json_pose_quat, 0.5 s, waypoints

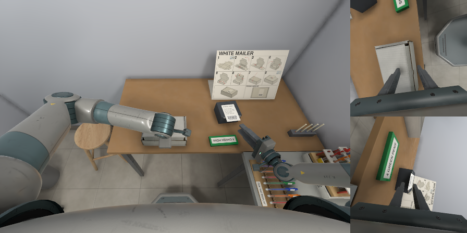R 495 -353 868, 90 34 -26, 24 8 97, 29. L 449 32 876, 30 0 -95, -95 2 -30, 60. Base. Head -1 56. Camera 126 -3 1539, 56 -1 -83, -1 -100 0
{"right": {"position": [0.495, -0.353, 0.868], "rotation": [0.346, 0.453, 0.650, 0.502], "gripper": 0.029}, "left": {"position": [0.449, 0.032, 0.876], "rotation": [0.107, -0.693, 0.705, -0.106], "gripper": 0.060}, "base": [0.000, 0.000, 0.000], "head": [-0.014, 0.974]}

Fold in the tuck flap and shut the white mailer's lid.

{"right": {"position": [0.496, -0.353, 0.868]}, "left": {"position": [0.447, 0.032, 0.864], "rotation": [0.062, -0.698, 0.711, -0.060], "gripper": 0.063}}
